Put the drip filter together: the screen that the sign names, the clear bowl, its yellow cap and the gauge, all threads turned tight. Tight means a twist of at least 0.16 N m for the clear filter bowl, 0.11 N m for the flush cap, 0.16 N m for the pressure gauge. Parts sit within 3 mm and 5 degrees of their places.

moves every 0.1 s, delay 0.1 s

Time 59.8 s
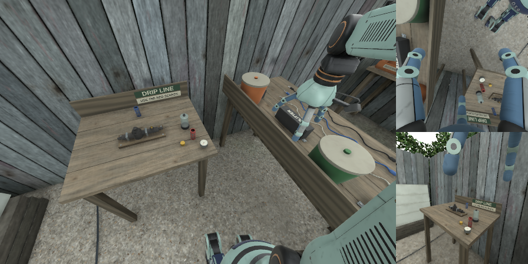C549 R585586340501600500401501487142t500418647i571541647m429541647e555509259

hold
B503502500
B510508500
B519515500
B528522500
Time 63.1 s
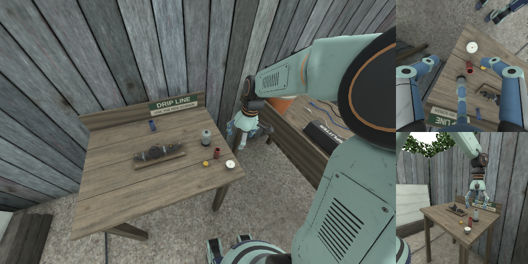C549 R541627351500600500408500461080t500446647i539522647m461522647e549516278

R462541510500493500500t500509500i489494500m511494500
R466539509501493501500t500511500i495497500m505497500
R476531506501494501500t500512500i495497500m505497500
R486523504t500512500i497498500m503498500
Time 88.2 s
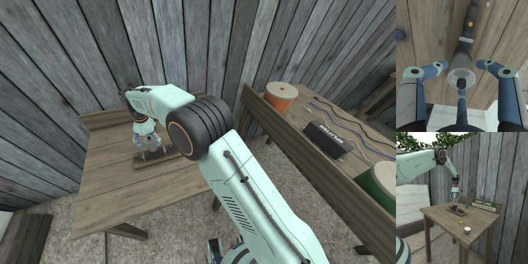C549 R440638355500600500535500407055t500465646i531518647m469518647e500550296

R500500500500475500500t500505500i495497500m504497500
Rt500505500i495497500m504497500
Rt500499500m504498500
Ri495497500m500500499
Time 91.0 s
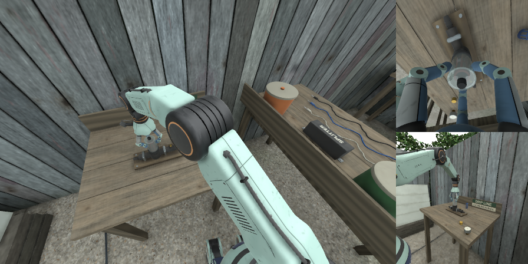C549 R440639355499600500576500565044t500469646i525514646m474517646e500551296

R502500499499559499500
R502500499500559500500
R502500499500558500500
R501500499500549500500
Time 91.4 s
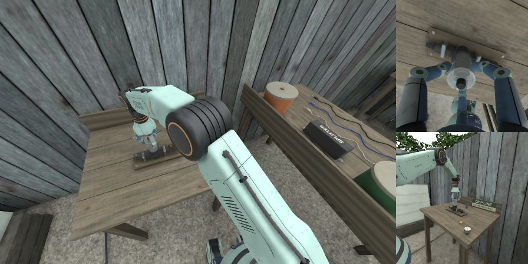C549 R440639355500600500600501494044t500469646i525514646m474516646e500550296

R501500499499535499500t500512496i484494494m514490495
R501500499500514499500t500504499i495498499m505497499
R500500499500493500500t500499500i501500500m500501500
R500500499500470500500t500497500i503501500m498502500
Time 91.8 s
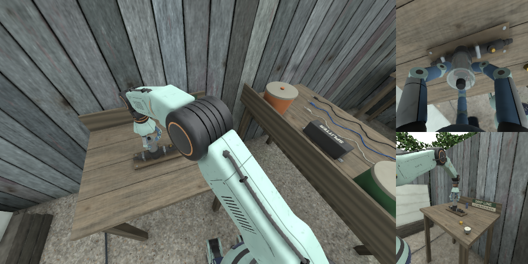C549 R440639355500600500590500457046t500468647i525515646m473516646e500551296

R500500499500453500500t500495500i504502500m496503500
R500500499501446500500t500494500i507505500m494503500
R500500500501445500500i508505500m496502500
R500500500500446500500t500498500i504503500
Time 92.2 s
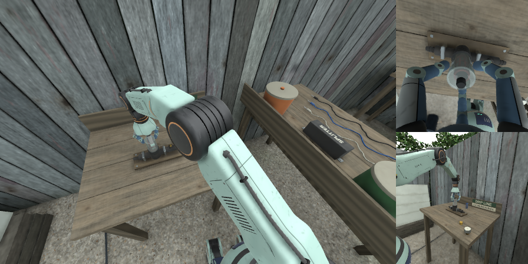C549 R440639354500600500594500534060t500462647i532518647m468519646e500550296

R500500500500445500500m499500500
R500500501500445500500
R500500500500445500500
R500500500500446501500
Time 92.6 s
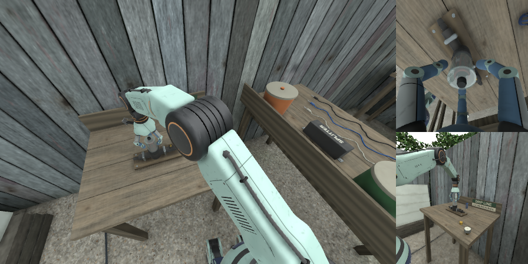C549 R440639355500600500549500587062t500461647i534520647m467519646e500551296

R500500500501446501500
R501500500501445500500
R500500500500445500500t500505500i496497500m504497500
R500500500500450500500
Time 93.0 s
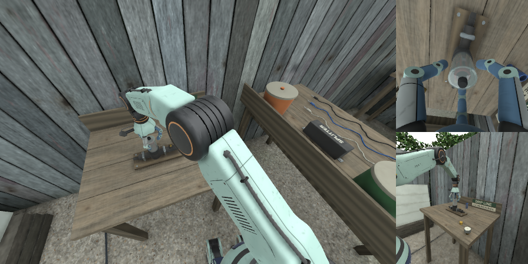C549 R440639355500600500459500591060t500462647i533519647m467519646e500550296

R500500500500459500500t500505500i496497500
R500500500500476500500t500505500i496498500m504498500
R500500500500491500500t500505500i496498500m504498500
Rt500505500i499499500m504498500
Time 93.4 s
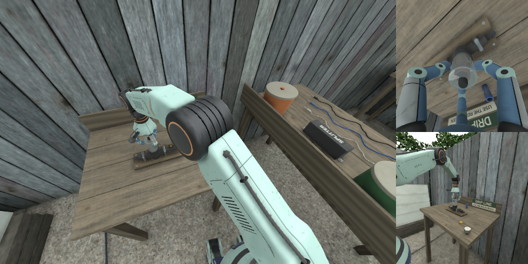C549 R440639354500600500427500569049t500469647i529517647m472516646e500551296

Rt500501500i501500500m501500500
R500500500500503500500t500506498i492495498m507496498
R500500500500514500500t500512495i484491494m514492494
R500500500500528500500t500516494i478488491m519488491
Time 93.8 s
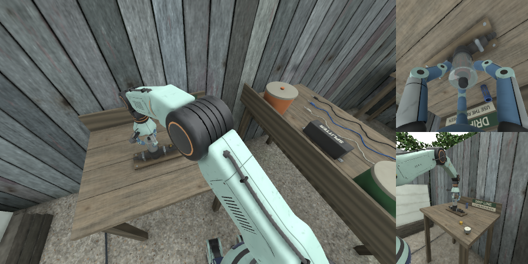C549 R440639354500600500430500571047t500470647i529516647m473516646e500550296

R500500500500542500500i479489491
R500500500500552500500m518489492
R500500501499556500500
R500500501499557500500
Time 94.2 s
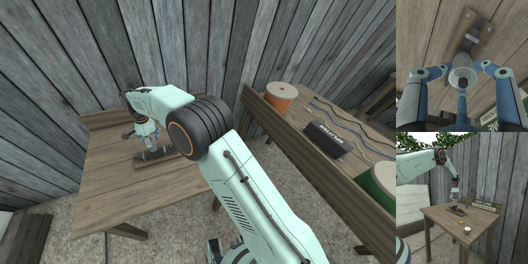C549 R440639354500600500488500599045t500471646i528516646m474515646e500551296

R500500501500554499500
R501500501500548499500
R501500501500537500500
R501500501500529500500
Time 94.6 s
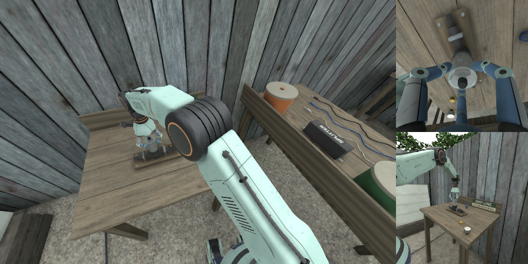C549 R440639354500600500559500580045t500470646i528515646m474514646e500551296

R501500501500525500500
R501500501500524500500
R501500501500523500500i480491492m518491492
R501500501500524500500
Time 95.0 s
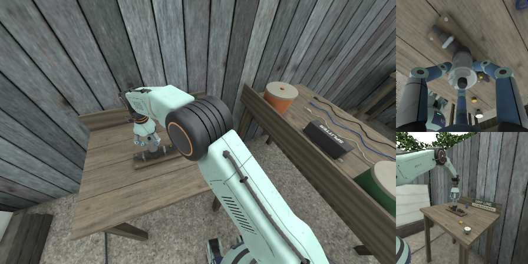C549 R440639354500600500585500553044t500470646i527515646m474514646e500551296

R502500501500524500500
R502499501500524500500
R502499502500524499500
R501500502499523499500i479493492m516489493
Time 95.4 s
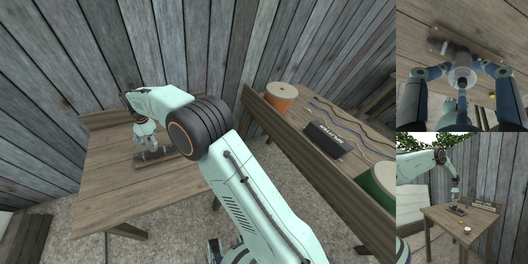C549 R440639354500600500598500520044t500470646i528514646m475515646e500550296

R502500502500517500500
R502499502500512500500
R500500500500495500500
Ri477496492m515487493
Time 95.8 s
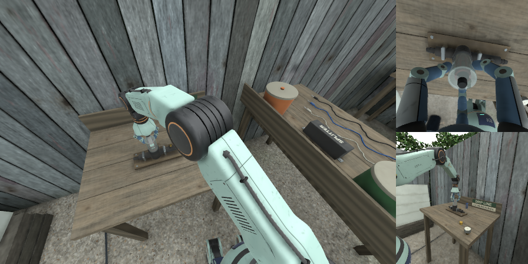C549 R440639354500600500600500500044t500470646i529513646m476516646e500551296

R501500501
hold
Rt500516494i479493492
Rt500508497i489496497m509494497
Rt500499500i499500500m501500500
R501494500500497499500t500498500i502501500m498501500
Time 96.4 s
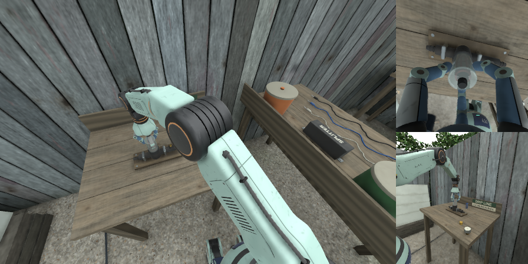C549 R440639354500600500600500507045t500470646i528515646m474515646e500551296

R500485500500491499500t500496500i503502500m497502500
R502473500500481500500t500492500i507505500m493505500
R508463499499468501500t500492500m492505500
R522468496500459500500t500504499i496498499m504498499
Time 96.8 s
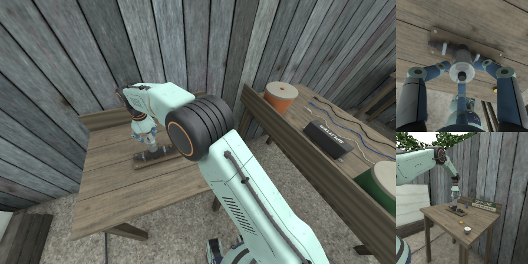C549 R441631354500600500596500528057t500463647i532518646m469518646e502547294

R541484493500455500500t500514497i485492496m515491496
R553500490500452500500t500505500i496498500m504498500
R556512490500452500500t500503501i498499501m502499501
R554520490500452500500t500502500i498499500m502499500
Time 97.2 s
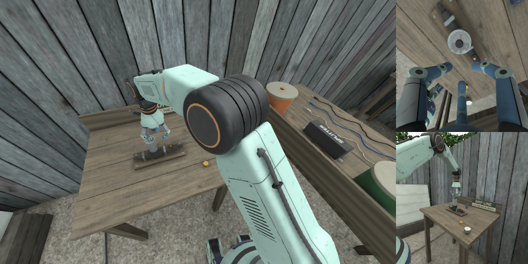C549 R459626351500600500556500583042t500470646i526515645m475514645e516532290

R552524491500452500500t500510497i488493496m512493496
R551526491500451499500t500502500i498499500m502499500
R550527491500452499500t500497501i503502502m496502502
R549530491500452500500t500494502
